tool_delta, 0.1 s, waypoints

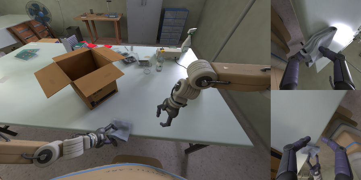R 133 492 229, -24 97 -5, 24 1 -97, 29, tips 0 -23 146, 0 23 146. L -117 592 194, 52 71 47, 8 -59 80, 16, tips 0 16 146, 0 -17 147. Head 5 48. Camera 1375, 0 75 67, 100 0 0

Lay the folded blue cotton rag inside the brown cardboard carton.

R522505488498503493499t500500500i500500500 L499498499499500501493t500496500i500504500
